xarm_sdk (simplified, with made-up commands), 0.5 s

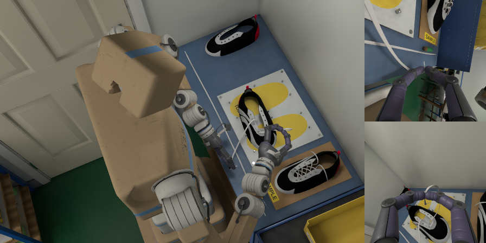R 429 -84 251, 75 64 -19, 46 -69 -56, 0, tips 0 -7 130, 0 6 131. L 239 -74 64, 25 -82 -52, 14 -50 85, 0, tips 0 7 147, 0 -9 148. Base. Camera 51 -580 1660, 5 43 -90, 92 -37 -12
right.set_servo_cartesian([429.0, -84.5, 251.0, -108.4, -53.9, -34.3])
right.set_gripper_position(0)
right.move_thumb(0.0, -7.2, 129.9)
right.move_index(0.0, 5.9, 130.7)
left.set_servo_cartesian([238.7, -74.1, 64.1, 121.3, -0.9, 16.8])
left.set_gripper_position(0)
left.move_thumb(0.0, 6.6, 147.4)
left.move_index(0.0, -8.8, 148.2)
base.move(0.0, 0.0, 0.0)

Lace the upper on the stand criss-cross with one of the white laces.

right.set_servo_cartesian([429.1, -85.1, 250.9, -108.3, -53.8, -34.3])
right.move_thumb(0.0, -2.1, 126.8)
right.move_index(0.0, -3.0, 125.3)
left.set_servo_cartesian([239.5, -122.9, 39.3, 122.0, 0.1, 17.8])
left.move_thumb(0.0, -0.4, 142.4)
left.move_index(0.0, 3.2, 141.2)
base.move(0.1, 0.0, 0.0)
